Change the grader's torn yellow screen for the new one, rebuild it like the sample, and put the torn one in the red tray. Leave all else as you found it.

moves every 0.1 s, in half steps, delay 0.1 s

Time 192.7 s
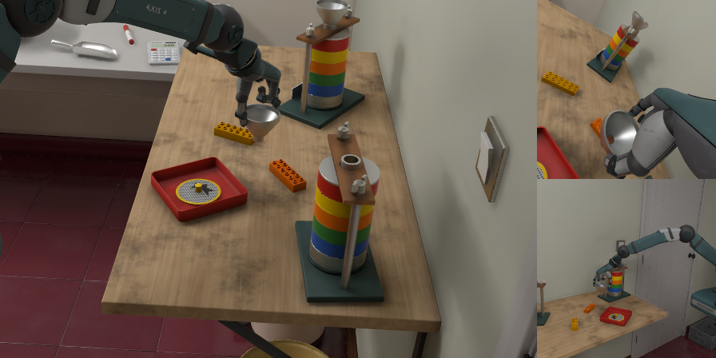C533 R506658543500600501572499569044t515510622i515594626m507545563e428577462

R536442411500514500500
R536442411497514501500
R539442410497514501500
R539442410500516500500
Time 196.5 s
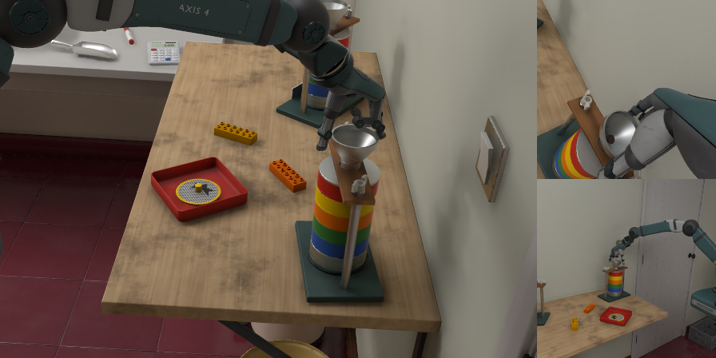C533 R542638491500600500592500539063t515494625i515601625m507544571e436571441

R500476500
R496458498
R488446497
R469446496500498500500
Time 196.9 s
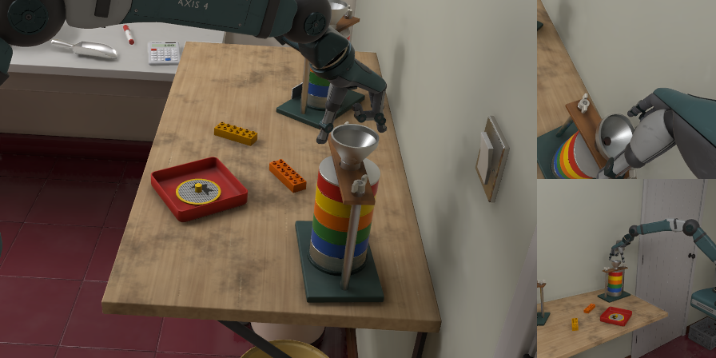C533 R542634491500600500592500539064t515493625i515600625m507544574e436570441

R445460492
R422470490500496500500
R408476488500494500500
R405480489499494502500
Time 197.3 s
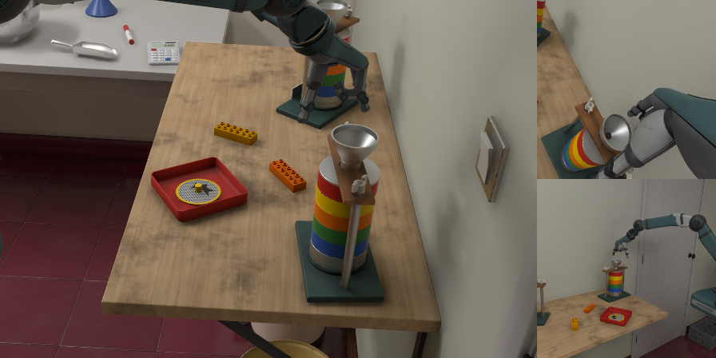C533 R531625489501600500591499541064t515493625i515600625m507544574e426562437

R407482490499494502500
R421486492
R442490494499496502500
R467494497
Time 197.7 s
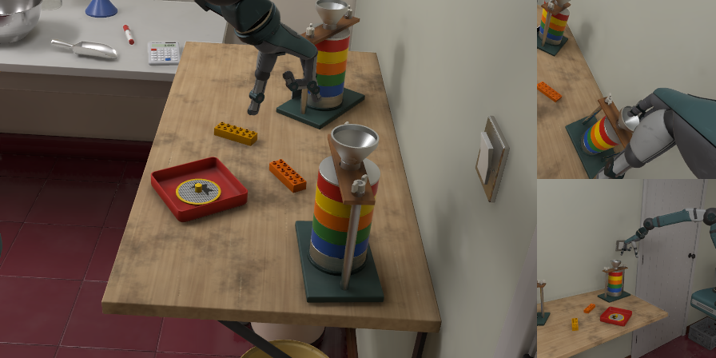C533 R513621487501600501590499544064t515493625i515600625m507544574e410553432

hold
R497500501
hold
hold
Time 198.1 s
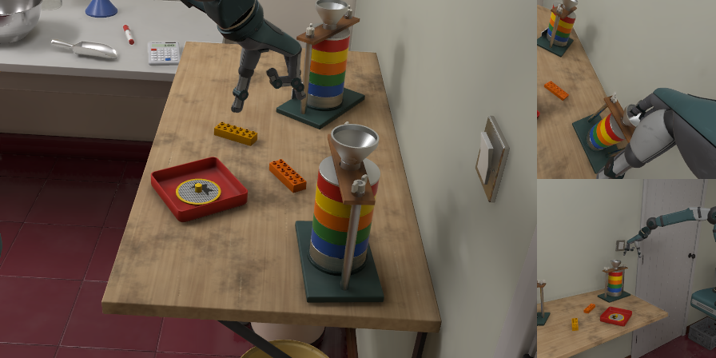C533 R508621487500600500589500546064t515493625i515600625m507544574e407551430

hold
hold
hold
hold
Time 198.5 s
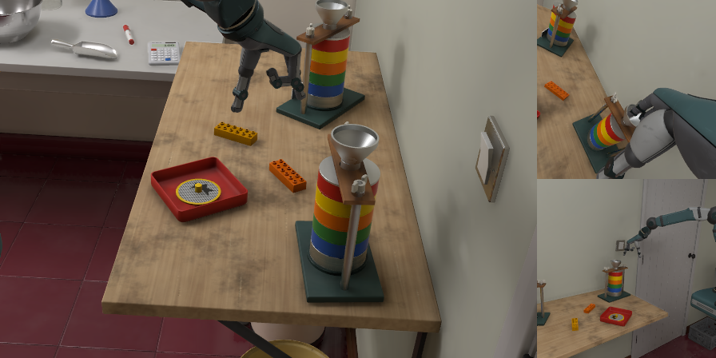C533 R508621487500600500589500546064t515493625i515600625m507544574e407552430

hold
hold
hold
hold
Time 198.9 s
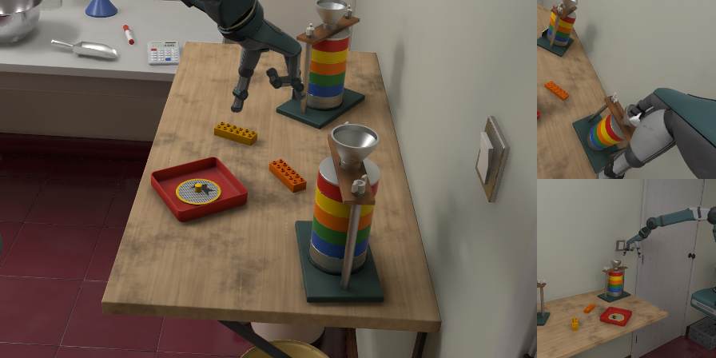C533 R508621487500600500589500546064t515493625i515600625m507544574e407552430

done
